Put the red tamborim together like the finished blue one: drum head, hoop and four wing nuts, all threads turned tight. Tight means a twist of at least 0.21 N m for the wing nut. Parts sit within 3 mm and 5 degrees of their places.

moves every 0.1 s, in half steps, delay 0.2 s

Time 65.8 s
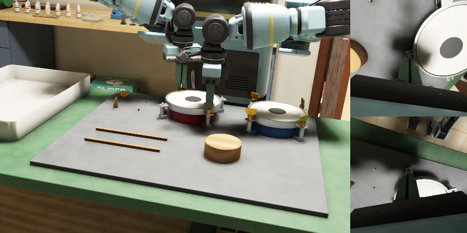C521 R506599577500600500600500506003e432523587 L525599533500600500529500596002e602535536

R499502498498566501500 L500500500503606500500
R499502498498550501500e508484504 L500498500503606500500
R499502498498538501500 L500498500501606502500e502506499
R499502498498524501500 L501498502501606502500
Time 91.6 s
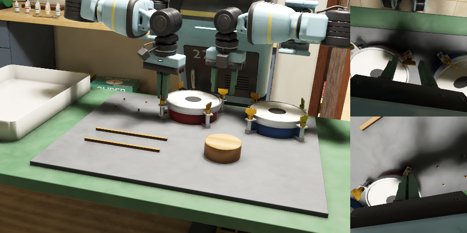C521 R494599544500600501423500564003e427540584 L538598565500600500599500485047e609539535

R500500500500620503500 L502500499500380500500
R500500500500620503500 L500498500499382498500
R500500500500618503500e506484501 L500500500499382498500e498480504
R500500500500618503500 L500500500498380501500
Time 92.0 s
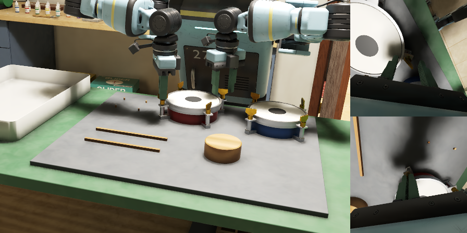C521 R494599544501600500491500600003e427538585 L538598565500600500581500559047e609536535

R500500500500620503500 L501500502498380501500e499474508
R500500500500620503500 L500500500500382500500
R500500500500620503500e504482502 L500498500499382498500
R500500500501620502500 L500500500499380498500
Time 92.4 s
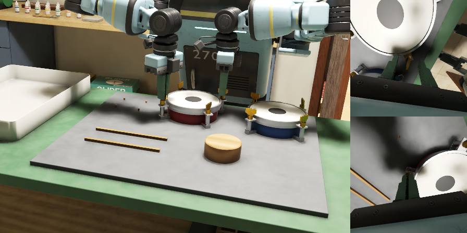C521 R494599544500600500579500561003e428534585 L538598565500600500494500600047e609530537

R500500500500618500500e507480502 L500500500498380501500e498474510
R500500500498618501500 L500500500498382501500
R500500500500620503500 L500498500500382500500
R500500500501620502500e507480502 L500500500500380500500e495472512
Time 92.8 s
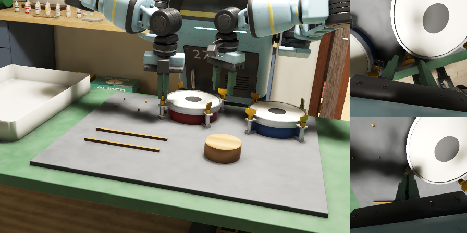C521 R494599544500600500597500477003e429530586 L538598565500600500418500557047e608525539

R500500500498620501500 L500500500499380498500
R500500500498620501500 L500498500499382498481
R500500500500618500500e508478504 L499500498500382500500e494468515
R500500500501610502500 L500500500500390500500
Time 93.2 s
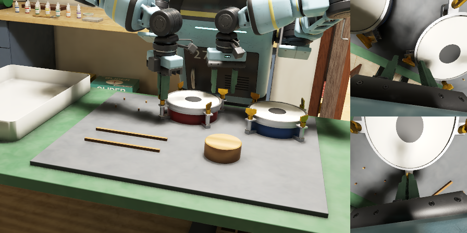C521 R494599544500600500542500409003e430527586 L538598565500600500404500472046e607519541

R500500500501570502500 L500498500500430500500
L500500500500474500500
R500500500498504501500
hold
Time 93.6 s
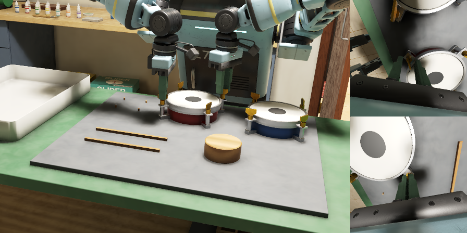C521 R494599544500600500480500402003e432524587 L538598565500600500440500420028e606515543

R500500500501500502500
hold
hold
R500500500500500500540 L500500500500502500472
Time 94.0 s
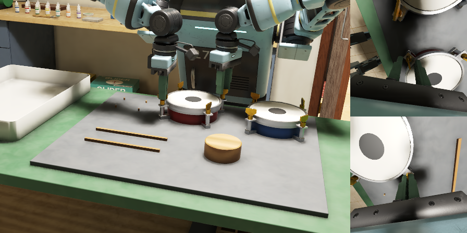C521 R494599544500600500479500402003e432523587 L538598565500600500440500420028e606515543

R500500500500498500540 L502500499
R500500500501498502539
R500500500501492502500 L500500500500508500500
R500500500500450500500 L500500500500550500500
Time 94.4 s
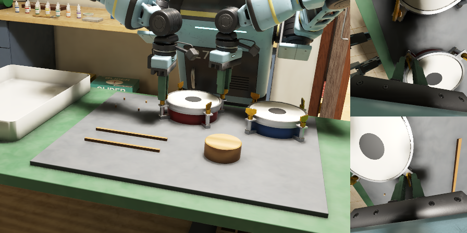C521 R494599544500600500480500402030e432524587 L538598565500600500440500420004e607515543

R498500501500406500500 L500500500500594500500
R500502500500386500500e493518498 L500500500500614500500e503528487
R500502500502382499500 L500500500503618500500
R500500500502380499500 L500500500503620500500
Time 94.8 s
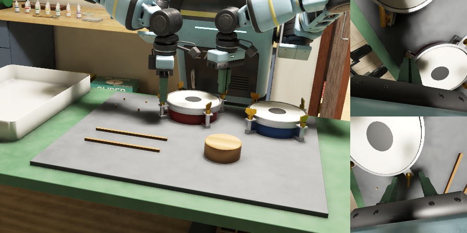C521 R494599545499600500527500404047e431527586 L538598565500600500410500456002e607519541

R499500498502380499500e493516498 L500500500500620500500e502524490
R500500500500382500500 L500500500501618502500
R500500500500382500500 L500500500503618500500
R500500500502380499500e494516499 L500500500502620499500e502524490
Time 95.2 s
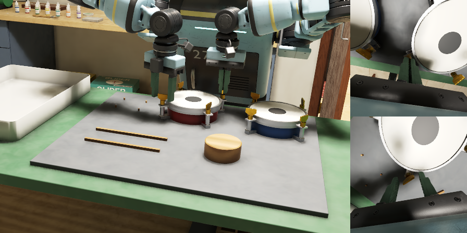C521 R494599544500600500592500461047e429531585 L538598565500600500410500543002e609525539

R500500500502380499500 L498500501502620499500
R500500500500382500500 L500500503502620499500e499520493
R500500500502382499500 L500500500502618499500
R500500500502380499500e499510498 L500500500502618499500
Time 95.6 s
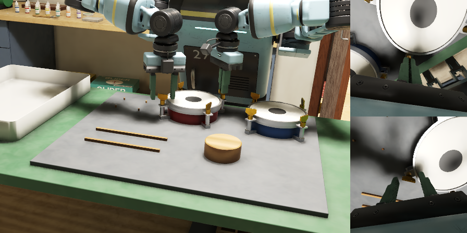C521 R494599544499600500588500547047e428534585 L538598565500600500477500597002e609531537

R500502500502380499500 L500500500502620499500e502522493
R500500500500382500500 L500500500502620499500
R500500500502382499500 L500500500503618500500e502516496
R500500500502380499500 L500500500503618500500
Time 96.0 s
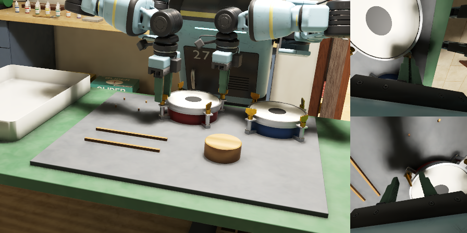C521 R494599544499600500518500598047e428537584 L538598565500600500562500579002e609536535

R500500500502380499500 L498502501501620502500
R500500500502382499500e497510500 L498502501503620500500e502516496
R500500500500382500500 L498502501503620500500
R498500501500380500500 L498502501503620500500
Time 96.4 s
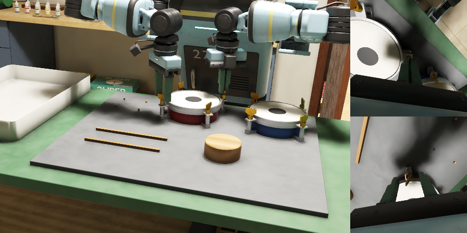C521 R494599545500600500435499576047e427540584 L538598565500600500600500501002e609539535

R500500500502380499500e499508498 L498502501503618500500e499518496
R500500500502382499500 L500502500502618499500
R500500500502382499481 L500502500502620499500
R500502500500380500500e499508498 L500502500502620499500e500514497
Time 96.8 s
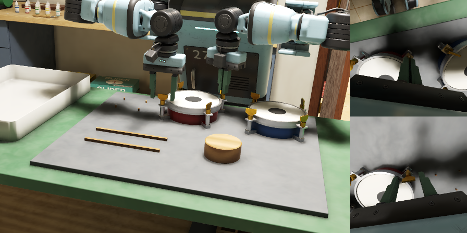C521 R494599544500600500400500496047e427542584 L538598565500600500564500423002e609543534

R499500498500388500500 L498502501502610499500
R500500500500430500500 L498502501502568499500
R500500500 L500502500502526499500
hold
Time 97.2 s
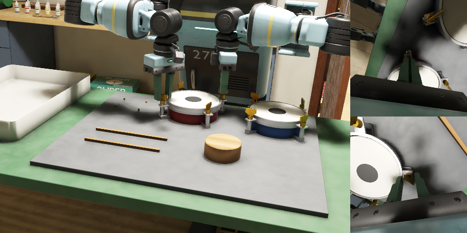C521 R494599544500600500435500424028e427544584 L538598565500600500487500401002e609546534

hold
R500500500500500500472 L500502500500498500540
L500502500500498500540
R500500500500502500500 L500502500500498500540
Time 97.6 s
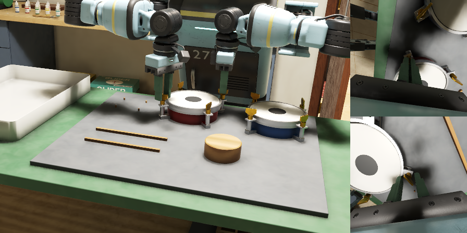C521 R494599545500600500438500421028e427544584 L538598565500600500482500402002e609546534

R500500500500510500500 L500500500500490500529
R500500500500550500500 L500500500499450498500
R500500500500594500500e502490499 L500500500499406498500e497482503
R500500500500614500500 L500500500500386500500
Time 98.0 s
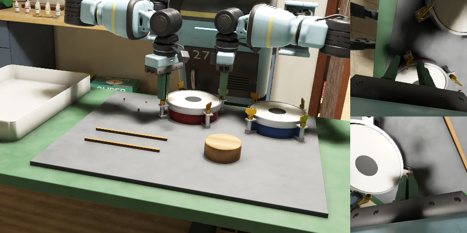C521 R494599545500600500436500423003e427544584 L538598565500600500485500401046e609546534

R500500500498618501500 L500498500498382501500
R500500500498620501500e501488502 L500500500500380500500e501482502
R500500500498620501500 L500500500500380500500
R500500500498620501500e501488502 L500498500499382498500
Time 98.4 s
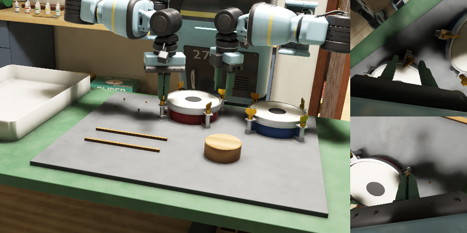C521 R494599545500600500400500502003e427542584 L538598565500600500568500427047e609542534

R500500500498618501500 L501500502499382498500
R500500500498618501500e501484502 L500500500498380501500e502478506
R500500500498620501500 L500500500498380501500
R500500500500620503500 L500500500500382500500
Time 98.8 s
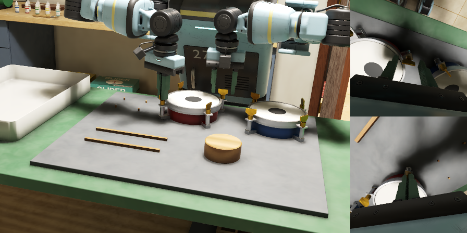C521 R494599545500600500439500579003e427539584 L538598565500600500600500507047e609538535

R500500500500620503500e507482499 L500500500500382500500
R500500500500618503500 L500500500499380498500e501476504
R500500500500618503500 L500500500499380498500
R500500500500620503500 L500500500497382500500
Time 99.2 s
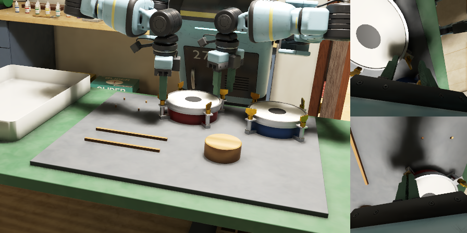C521 R494599544500600500524500597003e428536585 L538598565500600500557500582047e609534536

R500500500500620503500 L500500500498382501500e501476507
R500500500498620501500 L500498500500382500500
R500500500500620500500e507480502 L500500500500380500500
R500500500500618500500 L500500500499380498500
